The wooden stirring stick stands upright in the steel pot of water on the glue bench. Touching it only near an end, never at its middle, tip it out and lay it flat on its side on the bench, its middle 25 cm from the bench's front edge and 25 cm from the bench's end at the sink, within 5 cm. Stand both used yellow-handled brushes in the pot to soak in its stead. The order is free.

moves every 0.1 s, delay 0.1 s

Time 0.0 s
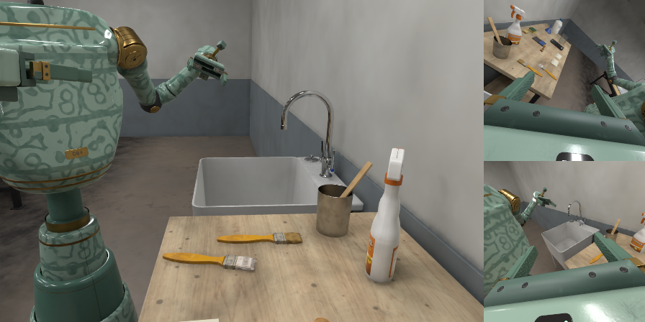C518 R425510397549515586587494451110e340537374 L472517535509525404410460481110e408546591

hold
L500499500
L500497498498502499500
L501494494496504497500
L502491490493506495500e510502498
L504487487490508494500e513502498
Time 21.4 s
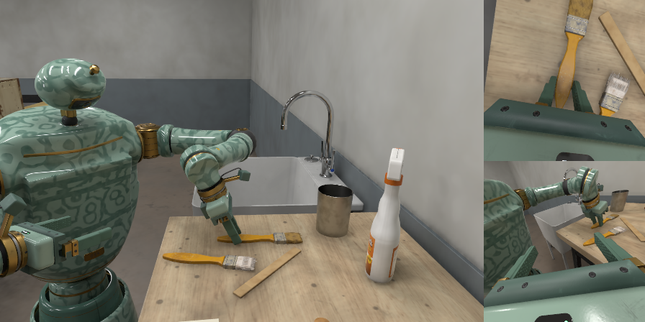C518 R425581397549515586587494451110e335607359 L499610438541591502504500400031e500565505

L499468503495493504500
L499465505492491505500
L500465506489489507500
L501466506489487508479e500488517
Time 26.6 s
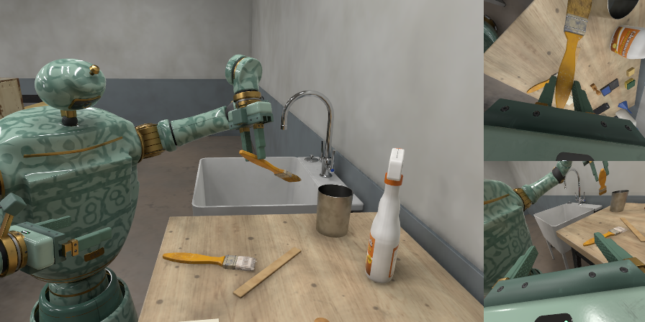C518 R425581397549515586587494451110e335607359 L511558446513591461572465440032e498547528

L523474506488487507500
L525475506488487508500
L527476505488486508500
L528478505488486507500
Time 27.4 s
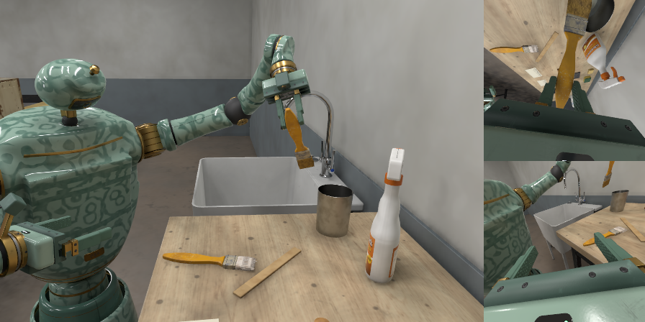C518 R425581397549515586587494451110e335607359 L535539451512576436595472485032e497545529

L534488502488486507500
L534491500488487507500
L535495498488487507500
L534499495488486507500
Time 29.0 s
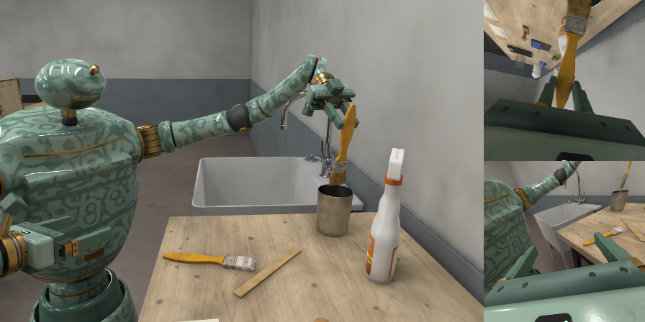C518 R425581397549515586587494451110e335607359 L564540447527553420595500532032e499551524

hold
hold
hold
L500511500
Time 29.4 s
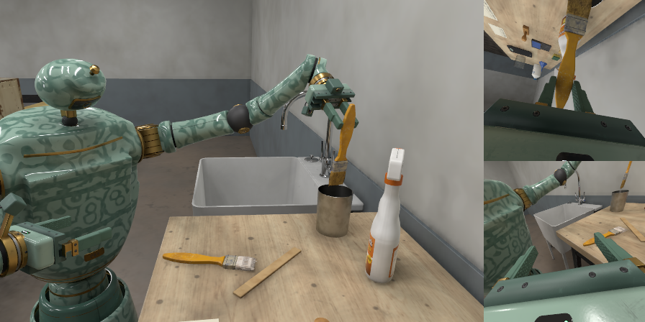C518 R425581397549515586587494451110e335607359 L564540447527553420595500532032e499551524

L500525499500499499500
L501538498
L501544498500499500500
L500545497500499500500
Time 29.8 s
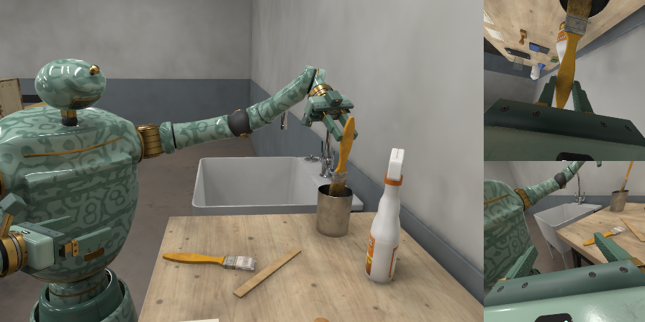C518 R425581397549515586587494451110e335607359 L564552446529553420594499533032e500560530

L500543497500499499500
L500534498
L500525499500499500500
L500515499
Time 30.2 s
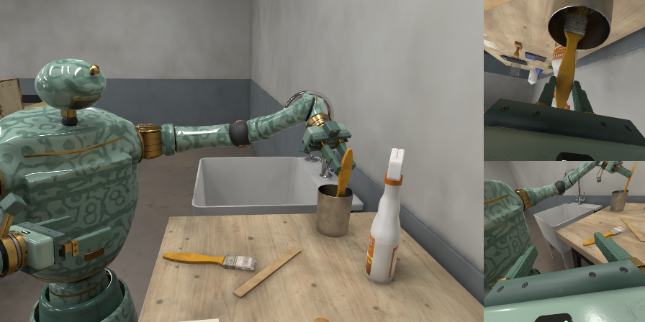C518 R425581397549515586587494451110e335607359 L565569445530553421594498535032e500568534

L500508500501500500521
hold
hold
hold
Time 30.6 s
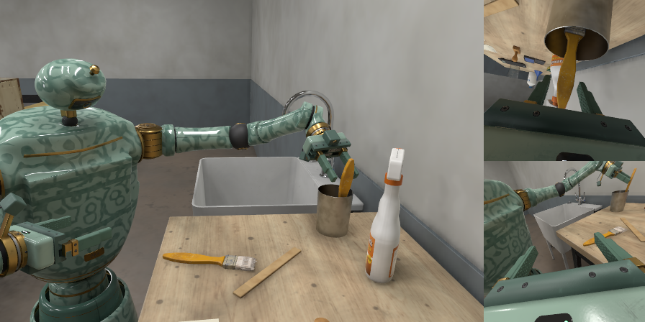C518 R425581397549515586587494451110e335607359 L565572444530553421594498535053e500569534

hold
hold
L496495507500501500500
L491491515501502499500
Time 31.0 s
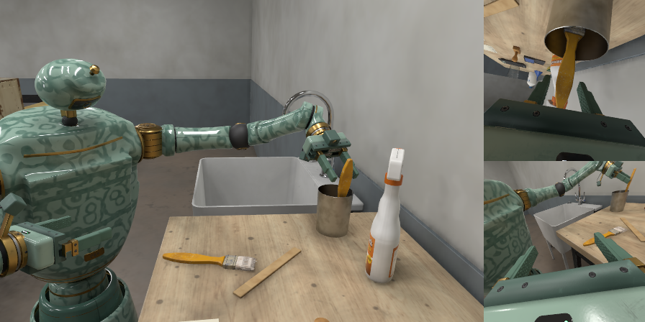C518 R425581397549515586587494451110e335607359 L565572444530554421594498535053e499568535

L486485520504505496500e495490518
L481482520507508494500e495488516
L475481515509511493500
L470484509510513493500
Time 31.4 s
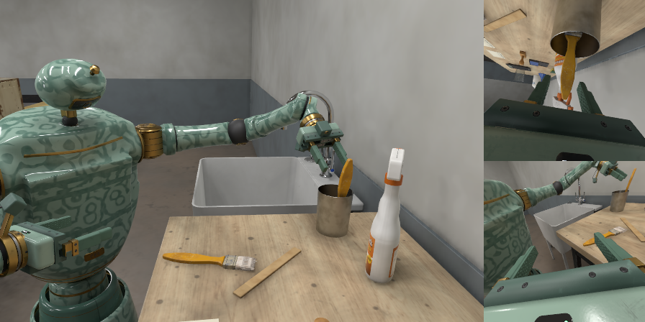C518 R425581397549515586587494451110e335607359 L558566452527557423596490526053e497565542

L467487504511514492500
L464490499512515491500
L462494495512515491500
L462497492511514491500
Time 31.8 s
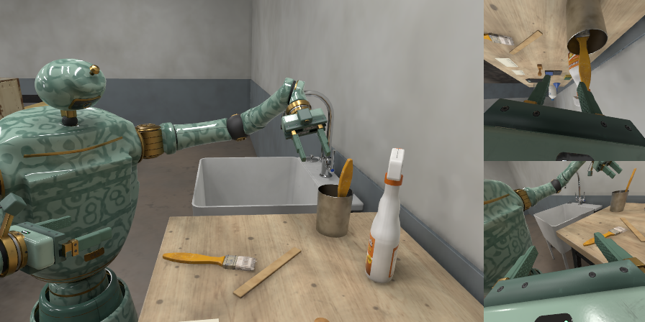C518 R425581397549515586587494451110e335607359 L544561453520566428597475503053e497561543

L462500490511514492500
L463501490511514492500
L464503489511514492500
L464504488511514492500
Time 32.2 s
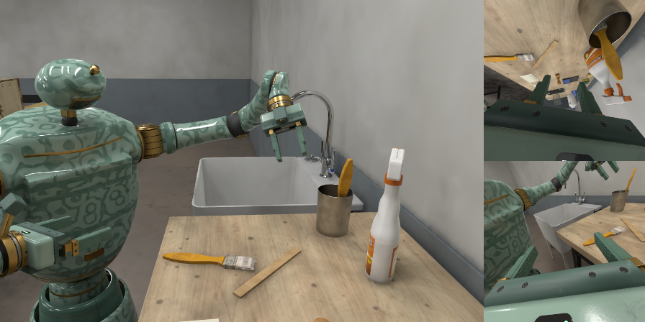C518 R425581397549515586587494451110e335607359 L528561449515575436591464479053e498559539

L465505488512514491500
L465506487511514491500
L465507487511515492500
L466508487511514492500
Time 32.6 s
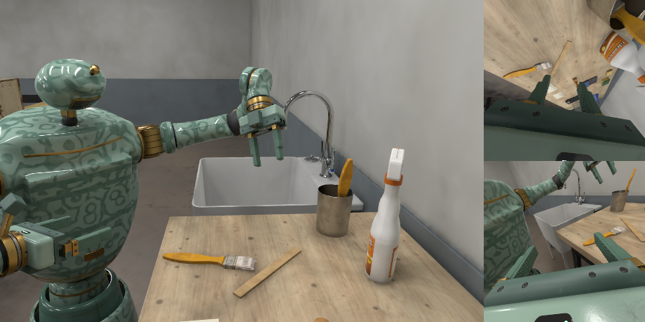C518 R425581397549515586587494451110e335607359 L513564443513583446579459455053e499555532

L467508487511514491500
L467509486511514491500
L468510486511514492500
L469511486511514492500
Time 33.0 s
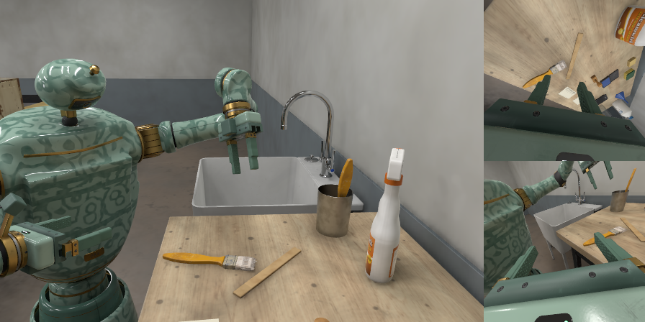C518 R425581397549515586587494451110e335607359 L499567437515590458562459433053e499551522

L469512486511514491500
L469513486511514491500
L470513486511514491500
L471514486511514492500
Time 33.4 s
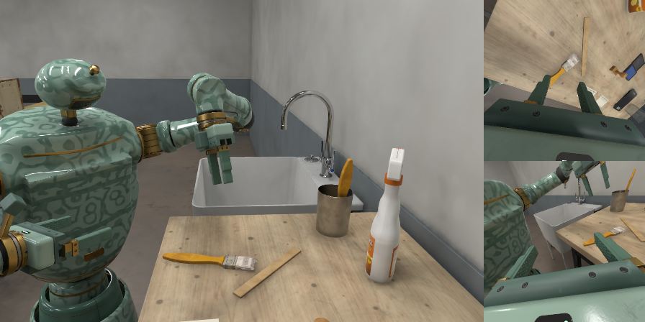C518 R425581397549515586587494451110e335607359 L486573431519593470541464416053e498547509

L472516486511513492500
L473517486511513491500
L473519486511514491500
L475521487511514491500
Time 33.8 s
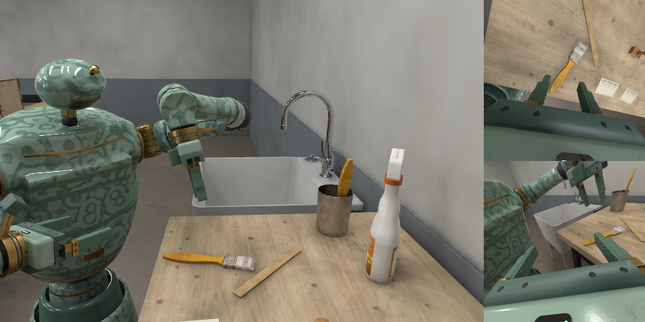C518 R425581397549515586587494451110e335607359 L474580424527595481519476405053e494543494

L478523488511514492500
L480525490510514492500
L484526492509513492500
L488525494509511493500
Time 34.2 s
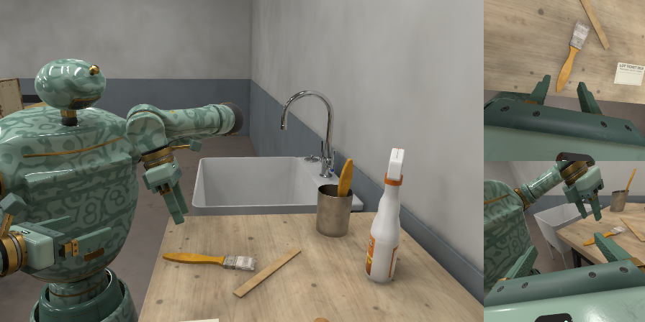C518 R425581397549515586587494451110e335607359 L465591419535593490497490401053e489545481

L493519496507508495500
L496512499504505497500
L498506501501503498500
hold
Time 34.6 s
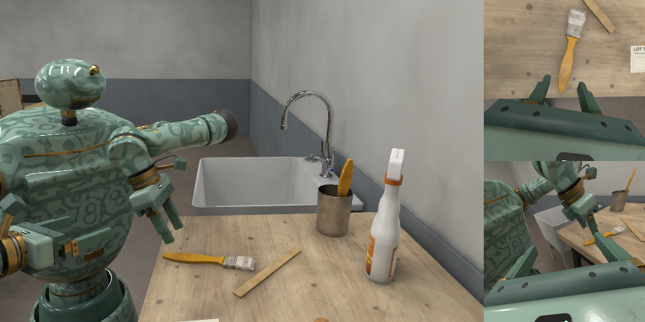C518 R425581397549515586587494451110e335607359 L462598418541591494486500401053e486548476

L500500500500500500500
L500499500
hold
L500501500
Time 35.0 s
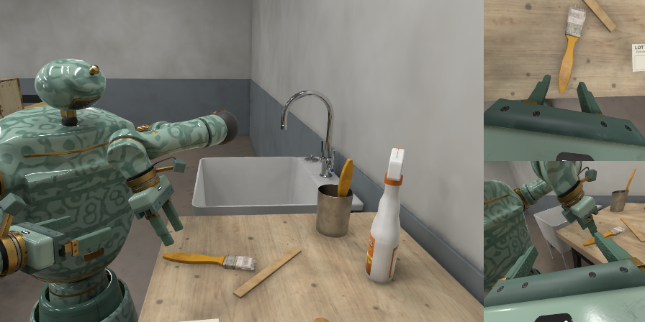C518 R425581397549515586587494451110e335607359 L463599418541591494485500401053e486548476

L504510499
L508520498
L510525497
L510526497
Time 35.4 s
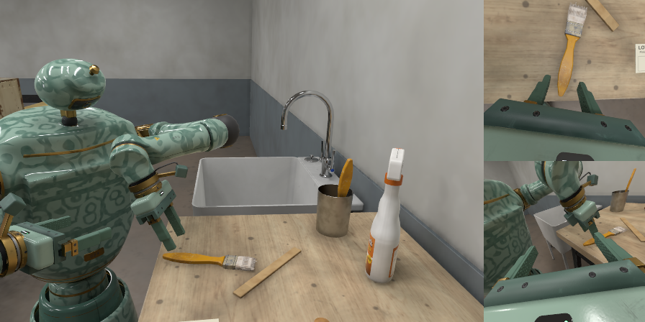C518 R425581397549515586587494451110e335607359 L464603417541591494485500401053e488552476

L508520498
L505512499
L502505500
Le501507500
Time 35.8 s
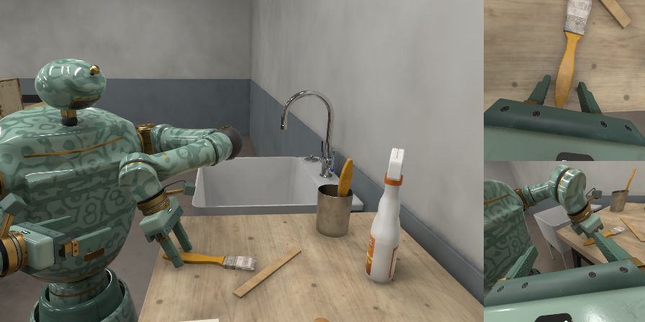C518 R425581397549515586587494451110e335607359 L468612416541591494485500401053e489560476

hold
hold
L500500500500500500460
L500500500500500500460
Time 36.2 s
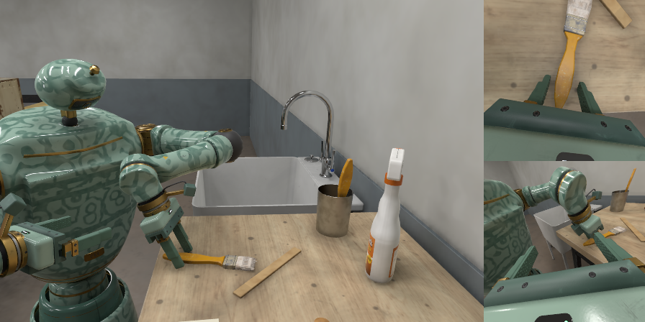C518 R425581397549515586587494451110e335607359 L468612416541591494485500401050e490561476

L500500501500500500465
hold
L500498501
L500490501500499501500
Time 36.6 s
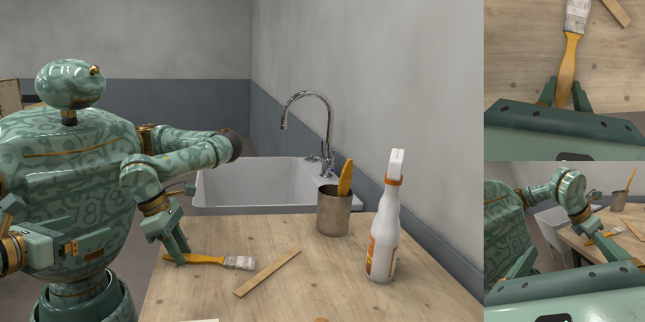C518 R425581397549515586587494451110e335607359 L468612416541591493485499401032e490561477

L500479501499498502500
L501469501496495503500
L502463501494492505500
L504460502492489507500
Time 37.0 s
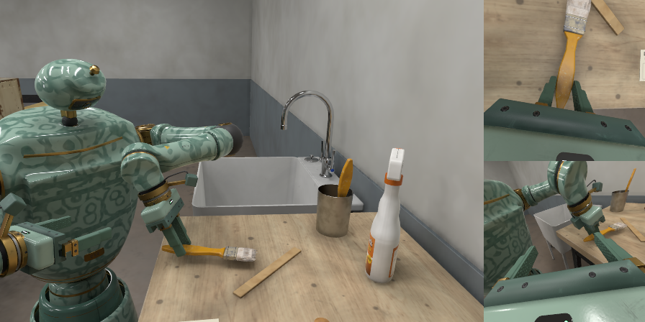C518 R425581397549515586587494451110e335607359 L468602416538592492491495401032e490553480

L505460503490487508500
L508461505489487508500
L511462507489486509500
L514463508489486509500e507491525
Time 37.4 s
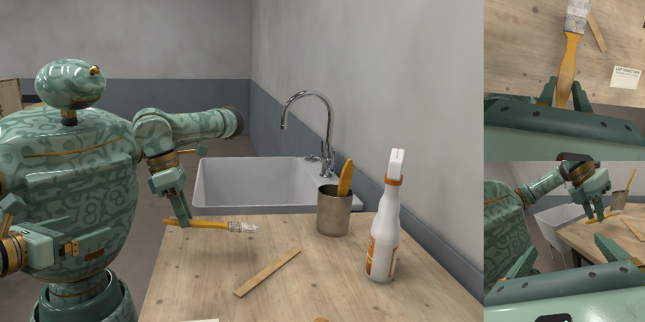C518 R425581397549515586587494451110e335607359 L471586418529594484510481402032e492544489

L517465509490487509500
L519467510490487508500
L521468510490486508500
L522470511489486509500
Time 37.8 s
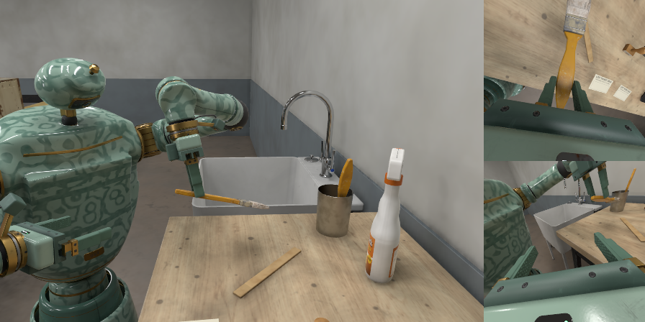C518 R425581397549515586587494451110e335607359 L479571422520595475533469411032e494541500

L524471512489487509500
L526472514489487508500
L527473514490486508500
L528475514490486509500
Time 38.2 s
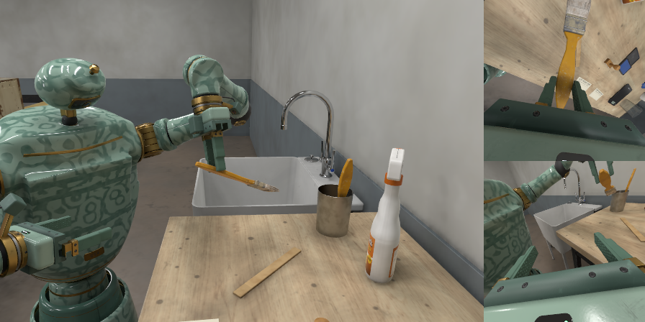C518 R425581397549515586587494451110e335607359 L490559427514592463554461425032e496541511

L529476514489487509500
L530478514489487508500
L531479515490486508500
L531480515490486509500
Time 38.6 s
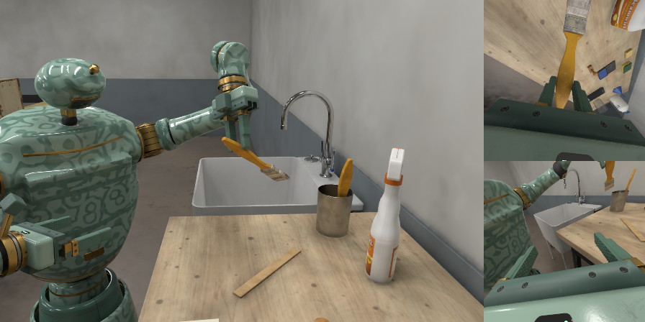C518 R425581397549515586587494451110e335607359 L503549433511587451573460444032e497542520

L532481515489486509500
L534483515489486508500
L535484515489486508500
L534485515489487508500
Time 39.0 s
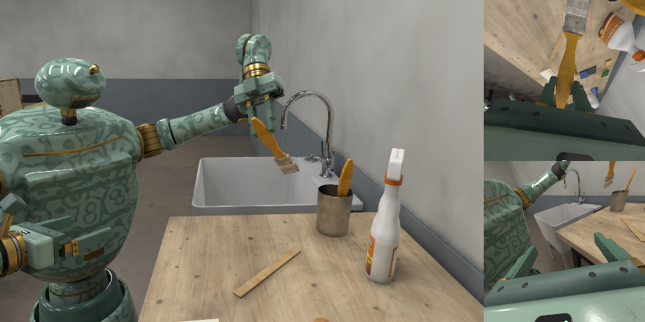C518 R425581397549515586587494451110e335607359 L517541439511580440587464467032e497544526

L535486515489487508500
L536487515490486508500
L537489515489486509500
L537491514489486509500
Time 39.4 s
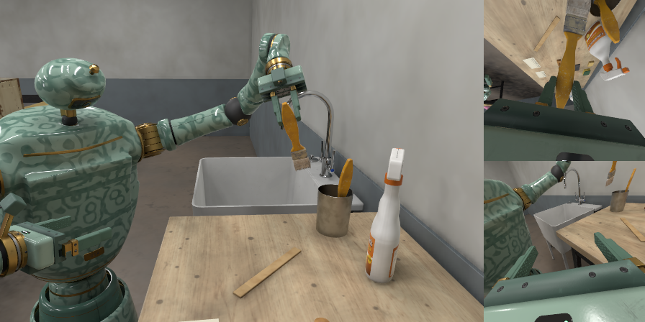C518 R425581397549515586587494451110e335607359 L532536446513571431596472490032e497546529

L538494513489486508500
L539496512489486508500
L539500510490486508500
L535506506490487508500
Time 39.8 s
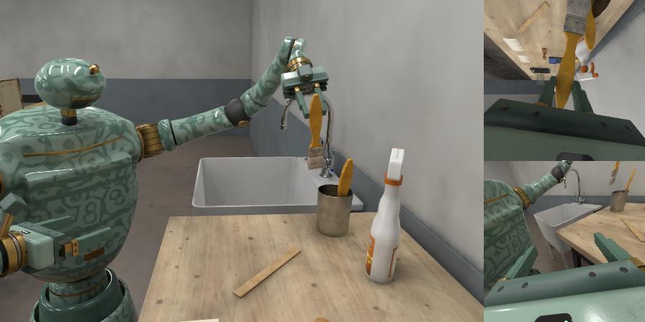C518 R425581397549515586587494451110e335607359 L549534451519561423598486513032e498548529

L530511501490488508500
L523512498492490506500
L514510497495493504500
L506506498497496502500
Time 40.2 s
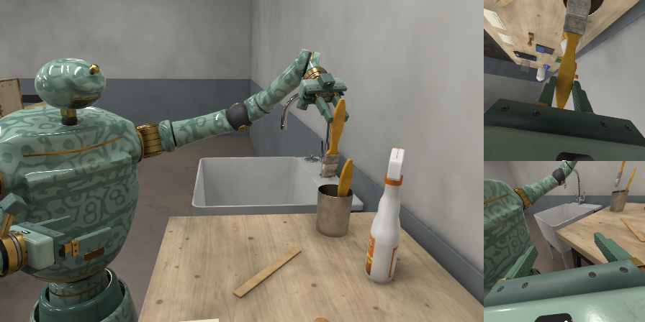C518 R425581397549515586587494451110e335607359 L561539452526554420595498530032e499552529

L501501500
hold
hold
L499511499501500500500
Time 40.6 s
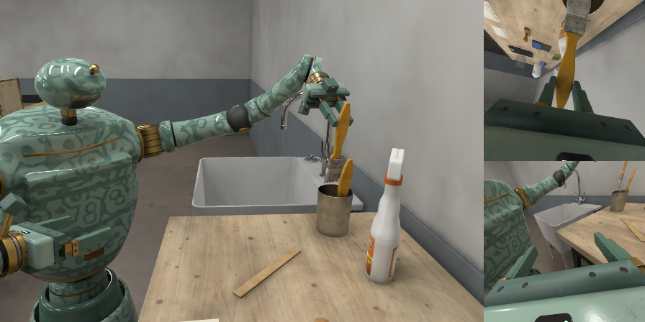C518 R425581397549515586587494451110e335607359 L562540452527553420595500532032e499552529

L500525498502499500500
L501538497503499500500
L502545497503499500500
L501547497503499499500e499518515
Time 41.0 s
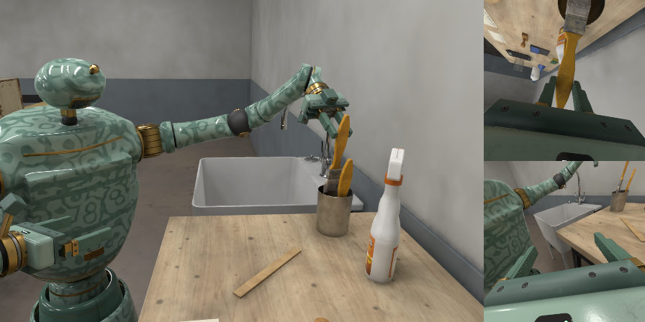C518 R425581397549515586587494451110e335607359 L563552450528555422594499533032e499560533

L501544498503499499500
L500535499503499500500
L499524500
L499515501
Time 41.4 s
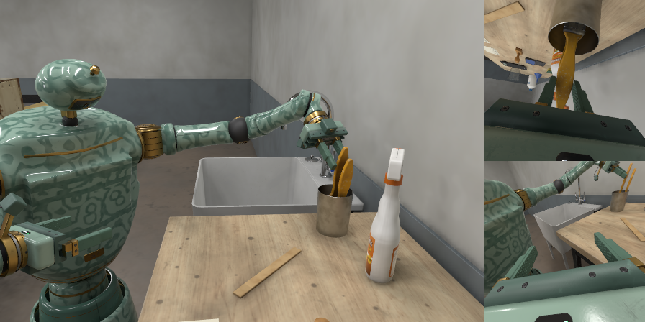C518 R425581397549515586587494451110e335607359 L563569449530558424594497535032e499565538

L500508500500500500521
L500503500
hold
hold
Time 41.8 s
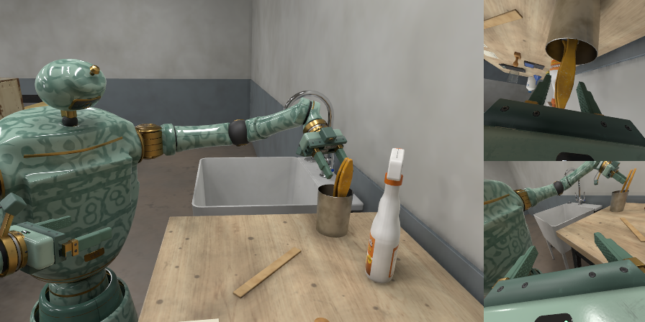C518 R425581397549515586587494451110e335607359 L563572449530558425594497535053e499566538

hold
hold
L496495508
L493491517501500500505
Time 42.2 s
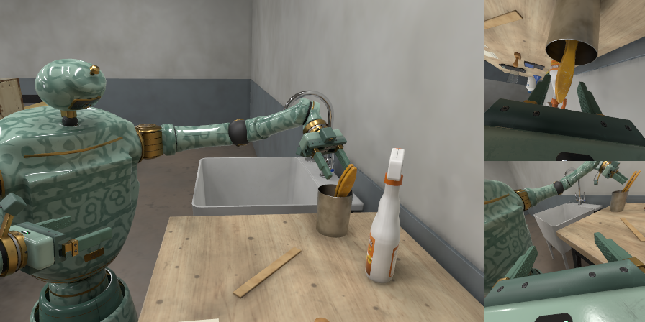C518 R425581397549515586587494451110e335607359 L563572450530558425594497535053e498566539

L490484526503500501500
L487479532505500502513
L485474535507500503500
L486472536508500503504
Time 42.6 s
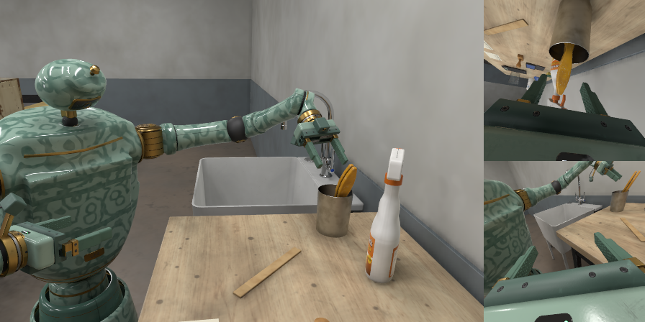C518 R425581397549515586587494451110e335607359 L559565461529563428594497535066e496563546

L488475531508500503500
L490481525506500503500
L494489514
hold
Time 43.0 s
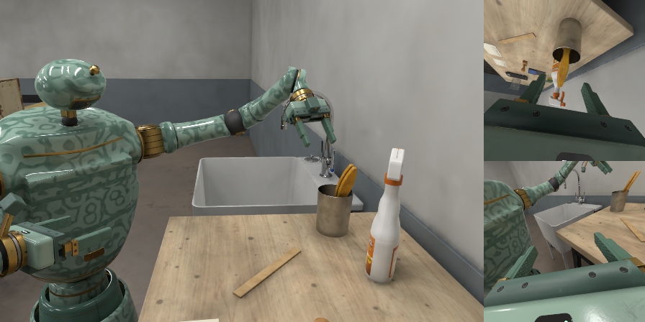C518 R425581397549515586587494451110e335607359 L554556473527570434594497535070e494559548

L500499500501500500500
hold
hold
hold
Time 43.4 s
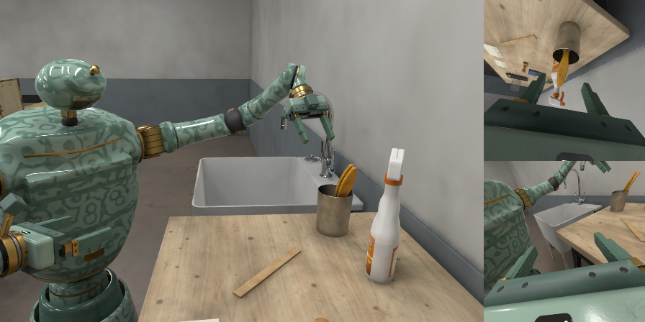C518 R425581397549515586587494451110e335607359 L554556473526571435594497535070e495558548

hold
hold
hold
hold
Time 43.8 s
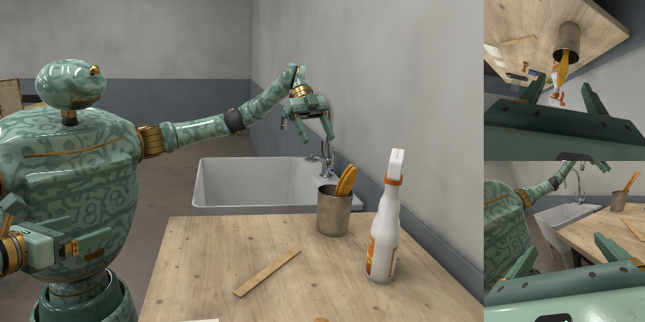C518 R425581397549515586587494451110e335607359 L554556473526571435594497535070e495558548

hold
hold
hold
hold
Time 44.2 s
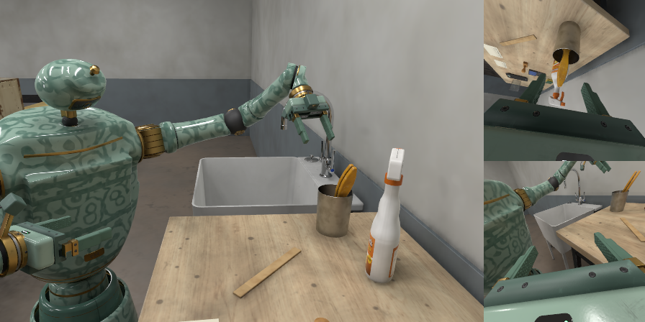C518 R425581397549515586587494451110e335607359 L554556473526571435594497535070e495558548

hold
hold
hold
hold
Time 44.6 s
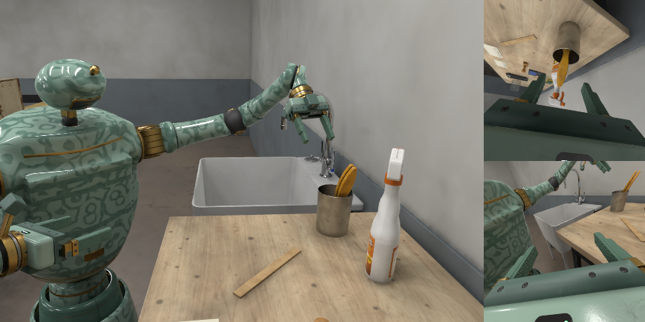C518 R425581397549515586587494451110e335607359 L554556473526571435594497535070e495558548

done
